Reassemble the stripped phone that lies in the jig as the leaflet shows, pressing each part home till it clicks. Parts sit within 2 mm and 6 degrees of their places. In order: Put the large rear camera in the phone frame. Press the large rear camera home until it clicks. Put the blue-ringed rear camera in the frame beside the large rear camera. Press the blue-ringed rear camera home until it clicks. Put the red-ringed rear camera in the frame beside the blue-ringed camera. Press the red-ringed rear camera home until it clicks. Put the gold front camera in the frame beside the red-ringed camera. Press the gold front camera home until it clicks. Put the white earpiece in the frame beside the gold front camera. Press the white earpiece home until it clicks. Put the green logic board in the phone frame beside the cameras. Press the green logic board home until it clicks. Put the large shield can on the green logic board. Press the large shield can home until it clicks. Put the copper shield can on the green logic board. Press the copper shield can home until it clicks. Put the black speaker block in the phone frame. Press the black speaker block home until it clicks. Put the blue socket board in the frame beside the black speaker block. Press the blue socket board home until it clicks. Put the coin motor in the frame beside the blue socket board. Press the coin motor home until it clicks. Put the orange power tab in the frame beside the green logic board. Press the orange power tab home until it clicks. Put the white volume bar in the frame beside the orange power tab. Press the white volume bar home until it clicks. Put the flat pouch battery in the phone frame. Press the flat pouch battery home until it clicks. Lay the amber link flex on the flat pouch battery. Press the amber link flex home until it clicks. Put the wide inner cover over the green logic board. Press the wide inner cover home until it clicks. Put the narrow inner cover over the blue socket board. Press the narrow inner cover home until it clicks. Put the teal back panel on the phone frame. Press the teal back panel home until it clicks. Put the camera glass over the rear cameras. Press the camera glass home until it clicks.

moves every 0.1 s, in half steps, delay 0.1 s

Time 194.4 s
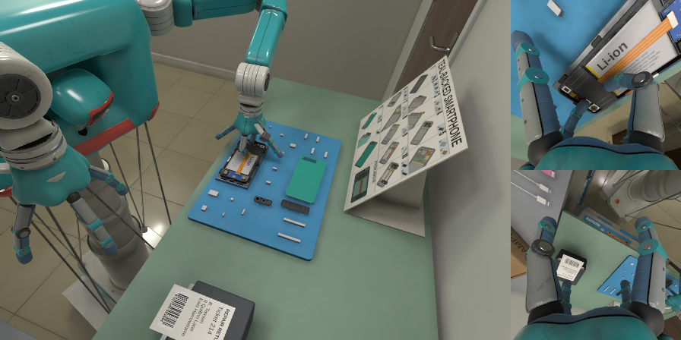C545 R441593312500600500560500580126t500427623i572500623m500572623r428500623e391550263 L503643412500600500465500406033t500523611i592500612m500477611r405500610e513558477

Li503500497r498500498
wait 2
L497486497492500502500i506500495
L495476489485500506500
L493478481476500510500i503500497
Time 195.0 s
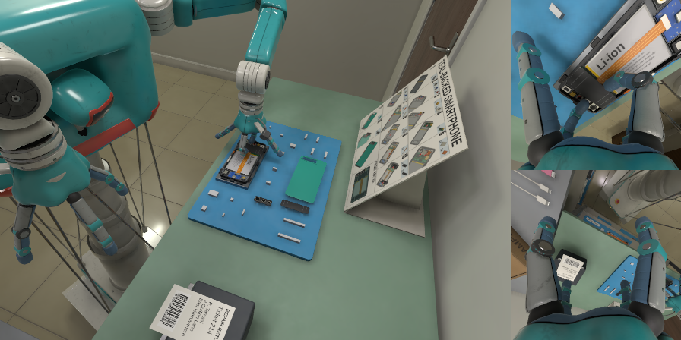C545 R441593312500600500560500580126t500427623i572500623m500572623r428500623e391550263 L502640410497600493465492407033t500523611i596500609m500477611r405500610e512557479

L493484473468500512500i502500498
L493490471466500513500
L493494471466500513500i502500498
L494498477471500509500i503500497
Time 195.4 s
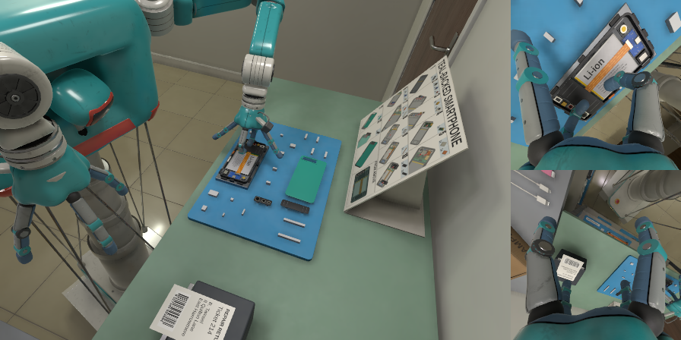C545 R441593312500600500560500580126t500427623i572500623m500572623r428500623e391550263 L501639404488595471467469411033t500523611i594500610m500477611r405500610e509556485

L496500484479500507500
L496504493
L498506499496500501500
L498508500
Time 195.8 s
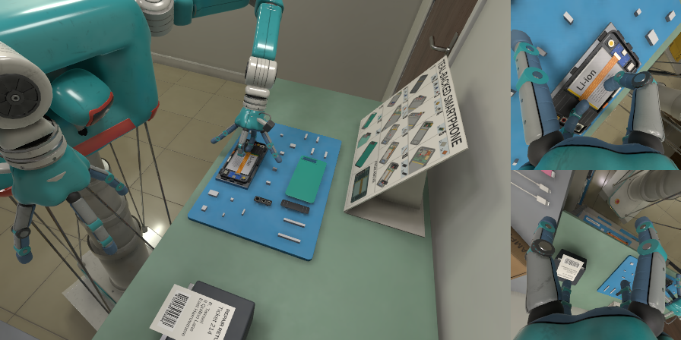C545 R441593312500600500560500580126t500427623i572500623m500572623r428500623e391550263 L500640402486591462468459414033t500523611i594500610m500477611r405500610e508558487

L498510500
L498516500
L498518500
L498520499m500497503
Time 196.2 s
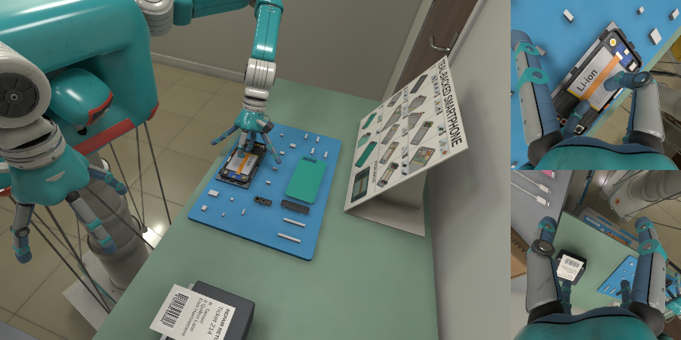C545 R441593313500600500560500580126t500427623i572500623m500572623r428500623e391550263 L500641402487592463468461414030t500523611i594500610m500480608r405500610e508558487

L498520499m500496504
Lm500495505
Lm500494506
Lm500492506
Lm500491507
